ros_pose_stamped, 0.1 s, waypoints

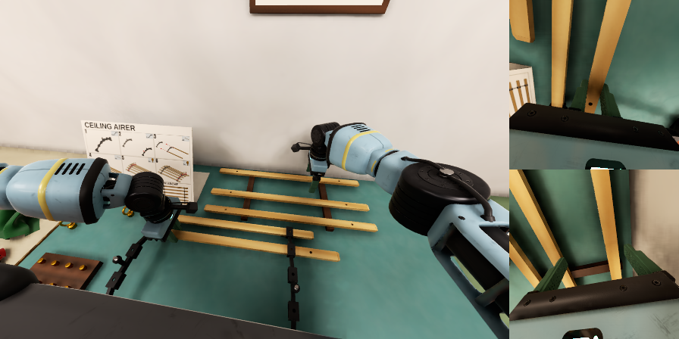R 664 -147 62, 0 1 -100, 100 0 0, 104. L 377 289 50, -1 -1 -100, -100 -1 1, 23. Base. Head 8 44. Camera 172 11 563, 71 10 -69, 14 -99 0
right_pose: {position: {x: 0.6639, y: -0.1470, z: 0.0624}, orientation: {x: -0.708, y: -0.706, z: -0.002, w: 0.002}}
right_gripper: {position: 0.1043}
left_pose: {position: {x: 0.3770, y: 0.2885, z: 0.0501}, orientation: {x: 0.710, y: -0.704, z: 0.000, w: 0.006}}
left_gripper: {position: 0.0231}
base: {forward: 0.0000, left: 0.0000, turn_left: 0.000}
head: {pan: 0.139, tilt: 0.767}

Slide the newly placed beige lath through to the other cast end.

right_pose: {position: {x: 0.6635, y: -0.1471, z: 0.0330}, orientation: {x: -0.709, y: -0.706, z: -0.002, w: -0.001}}
left_pose: {position: {x: 0.3767, y: 0.3224, z: 0.0502}, orientation: {x: 0.708, y: -0.706, z: 0.000, w: 0.009}}
left_gripper: {position: 0.0001}
base: {forward: -0.0007, left: -0.0001, turn_left: 0.000}
head: {pan: 0.142, tilt: 0.765}
